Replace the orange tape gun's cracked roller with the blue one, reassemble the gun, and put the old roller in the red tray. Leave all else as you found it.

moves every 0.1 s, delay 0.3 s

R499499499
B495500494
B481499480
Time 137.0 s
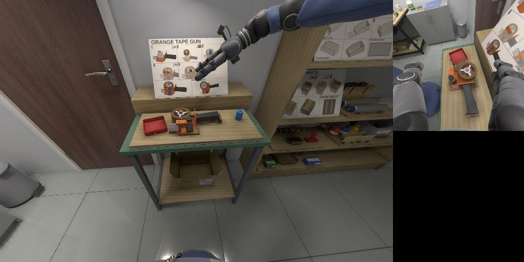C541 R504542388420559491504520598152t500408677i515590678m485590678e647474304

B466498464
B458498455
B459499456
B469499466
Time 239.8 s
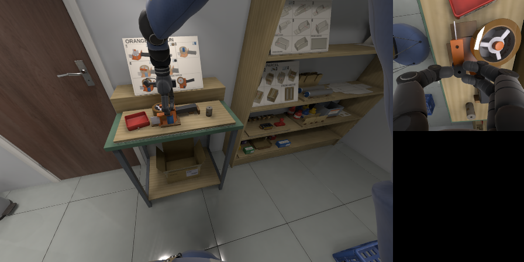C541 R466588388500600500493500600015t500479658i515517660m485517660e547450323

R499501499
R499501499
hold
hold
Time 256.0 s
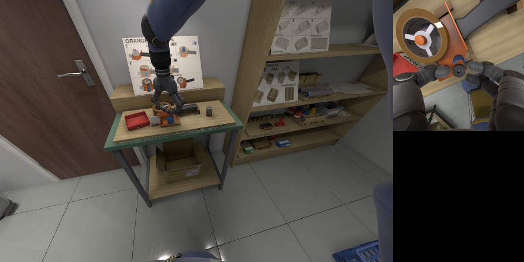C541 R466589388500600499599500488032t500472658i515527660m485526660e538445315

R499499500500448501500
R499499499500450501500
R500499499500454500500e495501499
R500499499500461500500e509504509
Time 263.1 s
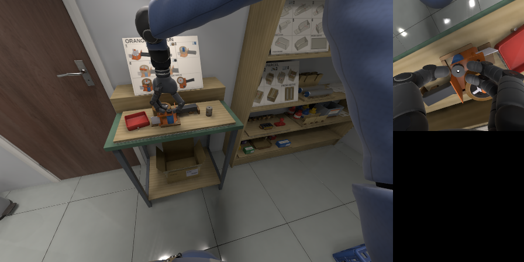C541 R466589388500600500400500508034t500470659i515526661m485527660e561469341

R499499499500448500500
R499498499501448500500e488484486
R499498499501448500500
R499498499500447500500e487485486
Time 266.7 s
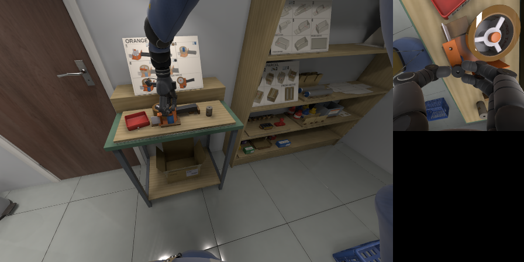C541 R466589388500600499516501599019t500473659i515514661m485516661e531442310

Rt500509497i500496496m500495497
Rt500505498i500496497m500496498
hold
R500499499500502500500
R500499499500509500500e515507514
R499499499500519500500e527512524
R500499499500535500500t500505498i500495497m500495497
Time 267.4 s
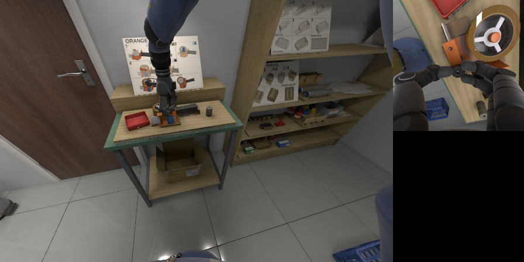C541 R466589388500600499516501599016t500476659i515514661m485516660e531442310

R500499499500549500500t500506497m500494497
R499499498500555500500t500507497i500494497
R499499499500556500500
R499499499500554499500
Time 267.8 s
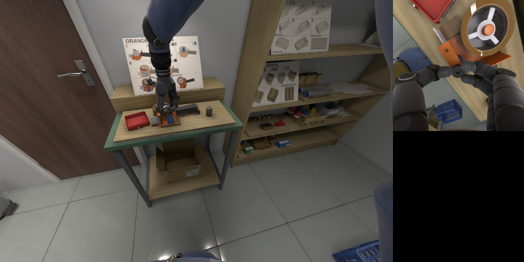C541 R466589388500600500552501585016t500476658i515514660m485516660e542447319

R499500499500553499500
R498499499500553500500
R499499499500553500500e514518518
R499500499500553500500
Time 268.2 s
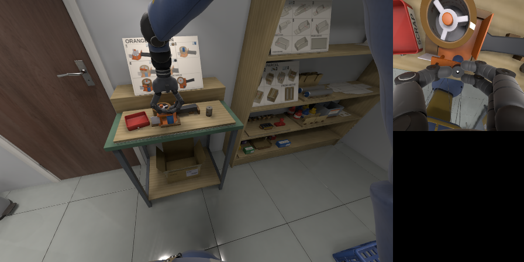C541 R466589388500600500598500521016t500476658i515514660m485516660e551454327

R499500499500553500500e511518517
R499499499500553500500
R499500500500553500500
R499500500500552500500e509520515
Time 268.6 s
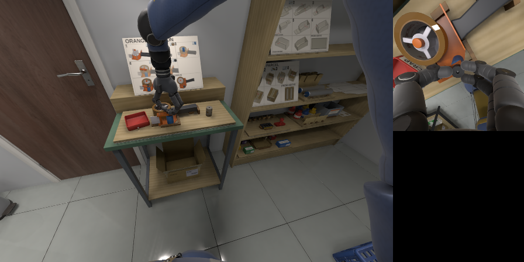C541 R466589388500600500584501445016t500476658i515514660m485516660e557460334

R499500499500551500500
R499500499500551500500
R499500500499548500500e504514511
R499500500500545500500e500508506
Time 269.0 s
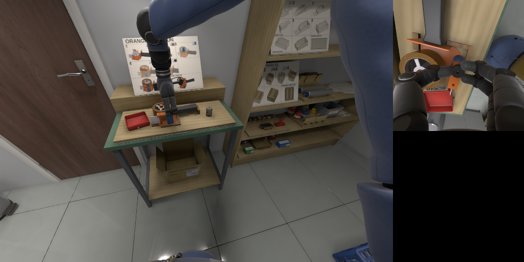C541 R466589388500600501521501402016t500477658i515514660m485516660e562468340

R499500500500544499500
R499500500500546500500e504515510
R500500500500549500500m500492496
R500500500500551499500
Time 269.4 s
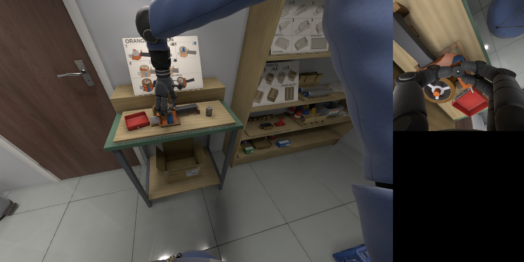C541 R466589388500600500453500412016t500477658i515514660m485517660e563473344

R499500500500551499500e503517511
R499500500500550500500
R499500499500550500500e503516509
R500500499500551499500
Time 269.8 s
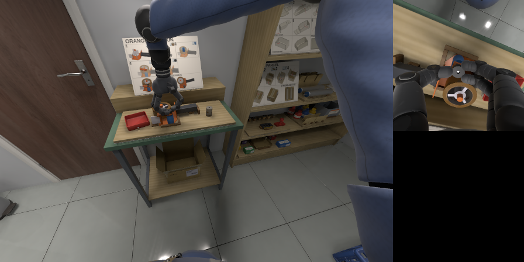C541 R466589388500600500406500466016t500477658i515514660m485517660e566480348

R500500499500551499500
R499500499500550500500e501513507
R499500499500544500500e497496498
R499500499500536499500e493481490
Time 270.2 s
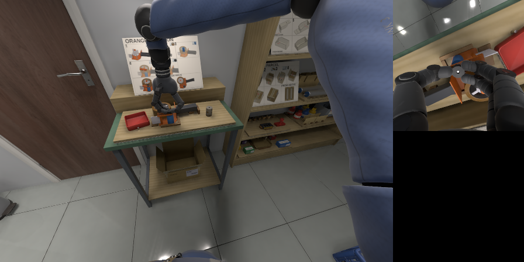C541 R466589388500600500408500539016t500477658i515514660m485517660e568486352

R499500499500521499500e493483491
R499499499500508500500
hold
Rt500505498i500495498m500493497
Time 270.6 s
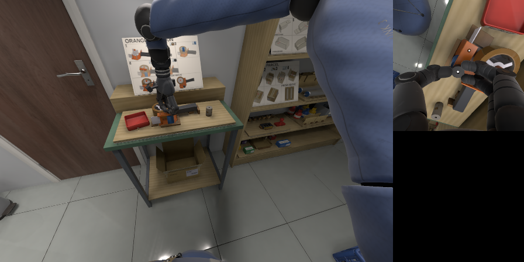C541 R466589388500600500446500584016t500477658i515514660m485516660e566482349

Rt500503499i500497499m500496498
Rt500501499i500499499m500498499e497497499
R499500499500499500500t500499500i500501500m500501500e495492496
R499500499500492500500t500498500i500502500m500502500e493486492
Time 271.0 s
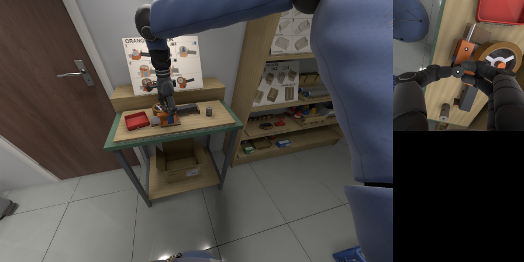C541 R466589388500600500449500586016t500477658i515514660m485516660e566481349

R499499499500483500500t500497500i500504500m500504500
R499499499500469500500t500496500i500505500m500505500e494489492
R499499499500457500500t500494500i500511500m500508500
R499498499500453500500t500497500m500507500
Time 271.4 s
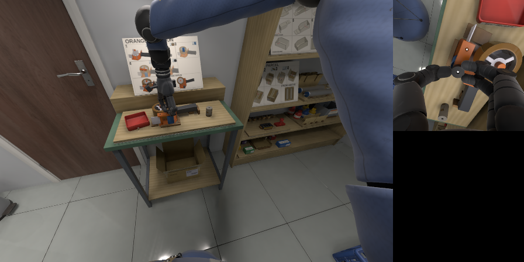C541 R466589388500600500442500581019t500475658i515515660m485517660e564476346

R499498498500455500500t500501500
R499499499501456500500t500502500
R499499500501454500500
R499499499500451500500
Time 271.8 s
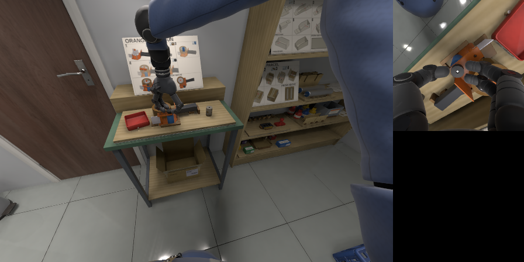C541 R466589388500600499406500533033t500470658i515525660m485525660e562471342

R500499499500449500500e491486489
R499499499500448500500
R499498499500448500500e488484487
R499499499500448500500
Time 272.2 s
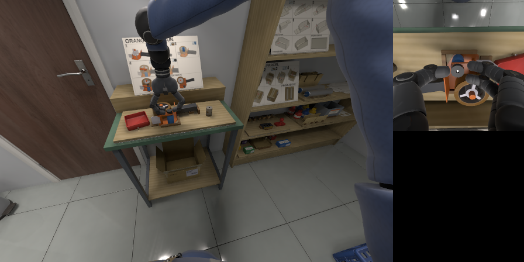C541 R466589388500600500407500464032t500472658i515527661m485527660e559465338

R500498499501447500500e488484486
R499499499500447500500
R499498499500447501500e485485485
R499499500500448501500
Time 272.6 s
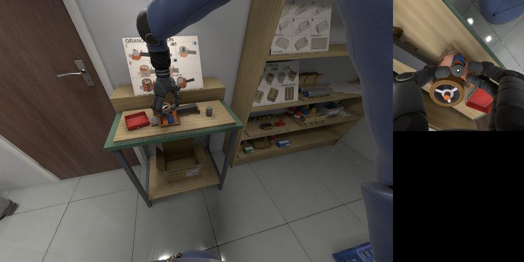C541 R466589388500600500459500409032t500472658i515527661m485527660e554458331

R499498499501447500500
R499498499501446500500e482488484
R499499499500446500500
R500499499500445500500e480490484
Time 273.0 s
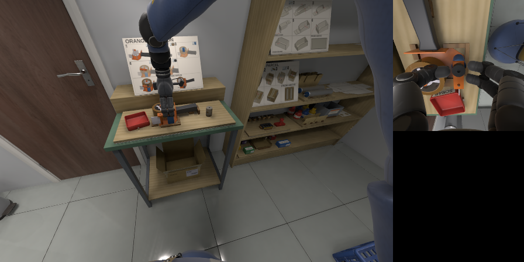C541 R466590388500600500535500406032t500472658i515527661m485527660e547451324

R500499499500445501500
R499499499500445501500e478491484
R499498499500445500500
R499498499500445500500
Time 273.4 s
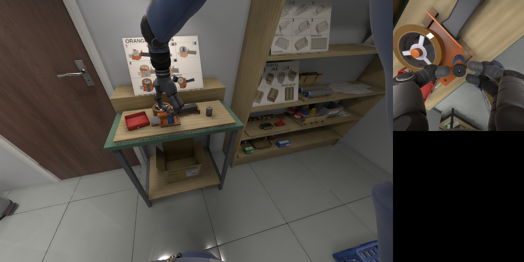C541 R466589388500600500592500462032t500472658i515527661m485527660e539445316

R499499499500445500500
R500499500500446500500
R500499499500449501500e489499495
R500498499500452501500e501501502
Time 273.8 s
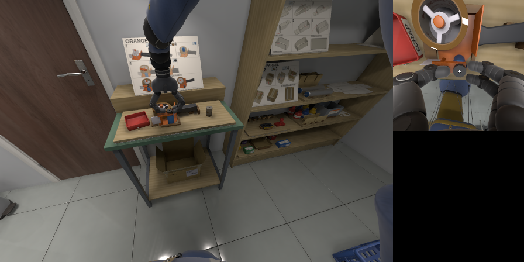C541 R466589388500600499591500541032t500472658i515527661m485527660e529442309

R500499500500458500500e510504509
R499499500500466500500e513506512
R499499499500480500500e510504510
hold
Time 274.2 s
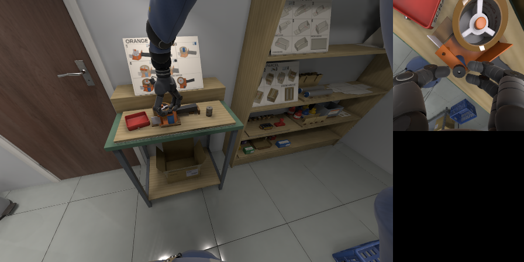C541 R466589388500600499539501592032t500472658i515527661m485527660e527442307

hold
hold
Rt500506501i500494500m500495500
R500499500e505504506
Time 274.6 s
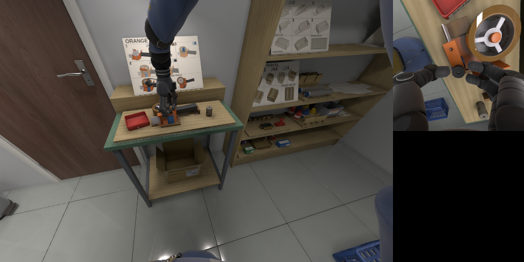C541 R466589388500600499515501599032t500472658i515527661m485527660e530442309

Rt500505500m500495500e506504507
Rt500503500i500494500m500495500
Rt500498500i500494500m500495500
Ri500494500m500495500
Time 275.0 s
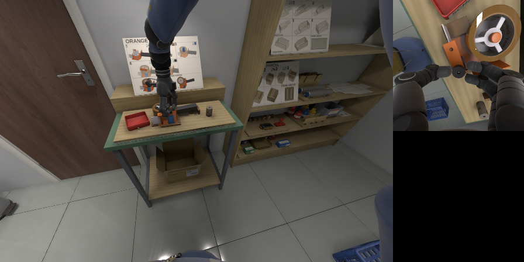C541 R466589388500600499515501599024t500476659i515522661m485523660e531443310

Ri500494500m500498500
Rt500499499i500494499m500500499
Ri500494499
Rt500504499i500499499m500498499
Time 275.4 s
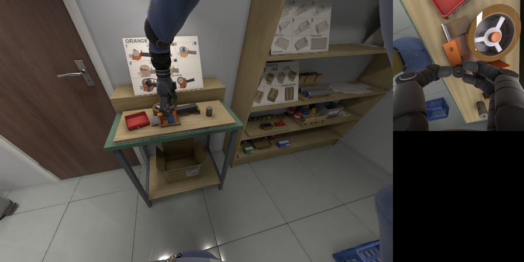C541 R466589388500600499515501599019t500475659i515516661m485518661e531443310

Rt500506498i500498498m500496499
Rt500508497i500496497m500494498
Rm500495498
Rt500506498
R500499499500504500500e508504508
R500499499500512500500e521509519
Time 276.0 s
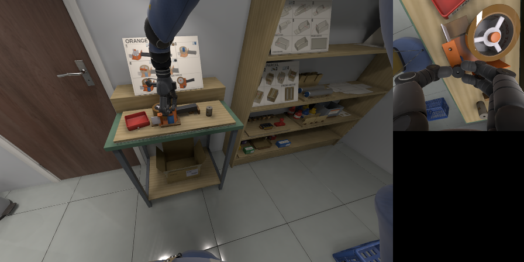C541 R466589388500600499515501599016t500477658i515514660m485517660e531443310

R499499499500522500500e534517530
R499500499500532500500t500506497i500494497m500494497e541526539
R500500499500537500500e534525534
R500499499500539500500m500493497
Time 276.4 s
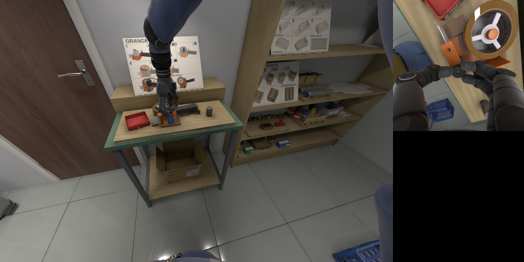C541 R466589388500600500532500595016t500477659i515514660m485518660e540446317

R499499498500539499500t500508497i500494497
R499499498499539499500
R499499498499539500500
R499500498500539500500i500493496m500492496
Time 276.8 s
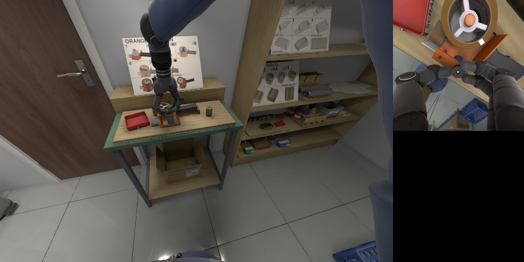C541 R466589388499600500578500563016t500477659i515514660m485518660e551453327

R498500498500538500500
R498500498500538500500
R498500498500538500500e506514512
R498500499500539500500
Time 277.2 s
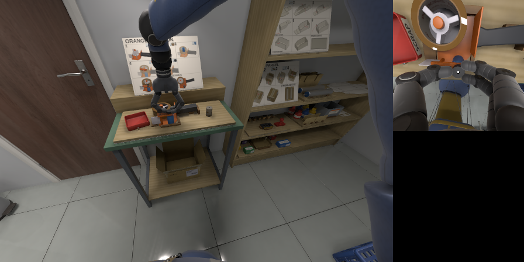C541 R466589388500600500600500510016t500477659i515514661m485518660e556459333

R498500499500539500500
R499500499500539500500
R499500499500538500500
R499500499500538500500e504513510
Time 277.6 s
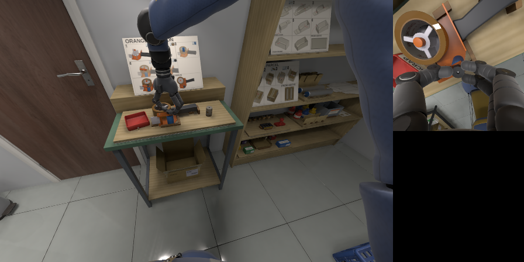C541 R466589388499600500589501454016t500477659i515514661m485518660e560464337

R499500499499539500500
R499500500500539500500
R499500500500538500500e503511508
R499500500500539500500e500506504
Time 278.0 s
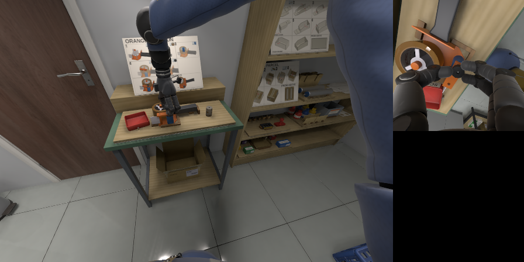C541 R466589388500600500549500413016t500477659i515514660m485518660e562470342

R498500499500539500500
R499500499500539500500
R499500500500538499500
R499500500500538499500e500510507
